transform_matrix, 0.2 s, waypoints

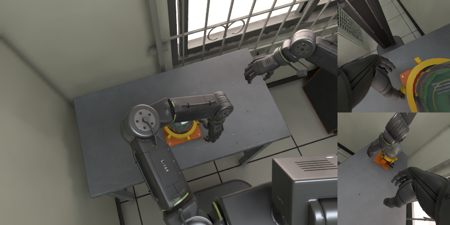R 488 -179 194, 0 0 -100, 17 98 0, 44, tips 12 11 105, 18 68 106, 3 68 105, -10 68 102, -23 70 92. L 397 55 72, 43 28 -86, 86 14 48, 61, tips 8 1 104, 18 -73 106, 3 -73 105, -11 -74 102, -23 -74 92. Base. Camera 128 219 1044, 37 -5 -93, -29 -96 -6
right matrix: -0.985 0.173 -0.003 0.488 0.173 0.985 0.004 -0.179 0.004 0.003 -1.000 0.194; gripper: 0.044; thumb: 0.012 0.011 0.105; index: 0.018 0.068 0.106; middle: 0.003 0.068 0.105; ring: -0.010 0.068 0.102; little: -0.023 0.070 0.092
left matrix: -0.260 0.863 0.433 0.397 0.948 0.143 0.284 0.055 0.183 0.485 -0.855 0.072; gripper: 0.061; thumb: 0.008 0.001 0.104; index: 0.018 -0.073 0.106; middle: 0.003 -0.073 0.105; ring: -0.011 -0.074 0.102; little: -0.023 -0.074 0.092
base: 0.000 0.000 0.000

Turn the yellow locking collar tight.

right matrix: -0.985 0.172 -0.001 0.486 0.172 0.985 0.002 -0.178 0.001 0.002 -1.000 0.195; gripper: 0.045; thumb: 0.013 0.011 0.105; index: 0.018 0.069 0.106; middle: 0.003 0.067 0.105; ring: -0.010 0.069 0.102; little: -0.023 0.069 0.092
left matrix: -0.452 0.816 0.360 0.404 0.873 0.321 0.368 0.031 0.185 0.480 -0.857 0.076; gripper: 0.028; thumb: 0.028 -0.033 0.099; index: 0.018 -0.074 0.106; little: -0.023 -0.076 0.091
